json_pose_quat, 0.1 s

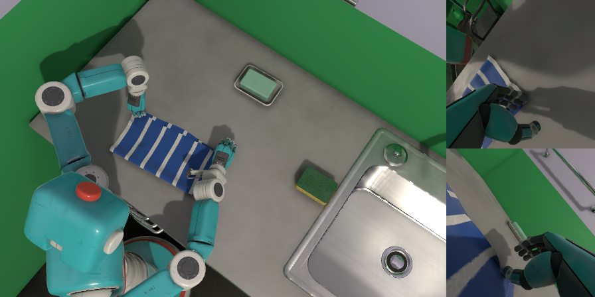R 373 258 930, 25 49 -84, 39 74 55, 23, tips 10 14 82, 13 47 83, 3 48 82, -8 48 80, -19 50 72. L 157 429 933, 22 35 -91, 47 78 41, 33, tips 10 -10 82, 14 -52 83, 2 -53 83, -8 -52 80, -18 -54 72. Camera 300 -152 2091, 6 33 -94, 99 -15 1
{"right": {"position": [0.373, 0.258, 0.930], "rotation": [0.066, 0.227, 0.931, 0.277], "gripper": 0.023, "thumb": [0.010, 0.014, 0.082], "index": [0.013, 0.047, 0.083], "middle": [0.003, 0.048, 0.082], "ring": [-0.008, 0.048, 0.080], "little": [-0.019, 0.050, 0.072]}, "left": {"position": [0.157, 0.429, 0.933], "rotation": [0.057, 0.264, 0.941, 0.203], "gripper": 0.033, "thumb": [0.010, -0.010, 0.082], "index": [0.014, -0.052, 0.083], "middle": [0.002, -0.053, 0.083], "ring": [-0.008, -0.052, 0.080], "little": [-0.018, -0.054, 0.072]}}

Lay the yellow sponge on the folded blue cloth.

{"right": {"position": [0.370, 0.254, 0.949], "gripper": 0.024, "index": [0.013, 0.047, 0.082], "middle": [0.003, 0.049, 0.082]}, "left": {"position": [0.159, 0.428, 0.955], "rotation": [0.053, 0.258, 0.943, 0.202], "gripper": 0.035, "thumb": [0.010, -0.007, 0.082], "index": [0.014, -0.055, 0.083], "middle": [0.002, -0.055, 0.083], "ring": [-0.008, -0.055, 0.080], "little": [-0.018, -0.056, 0.072]}}
